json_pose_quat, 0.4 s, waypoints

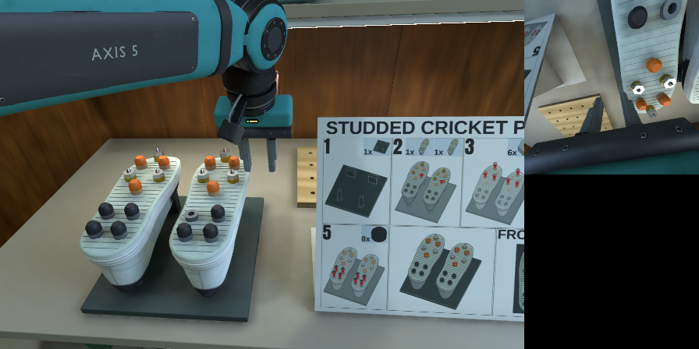R 396 -352 178, 20 -8 -98, 31 95 -1, 31. Base. Camera -83 -265 478, 82 -15 -55, -21 -98 -5
{"arm": {"position": [0.396, -0.352, 0.178], "rotation": [0.105, 0.154, 0.982, -0.022], "gripper": 0.031}, "base": [0.000, 0.000, 0.000]}

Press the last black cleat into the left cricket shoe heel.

{"arm": {"position": [0.498, -0.450, 0.123], "rotation": [0.121, 0.157, 0.979, -0.036]}}
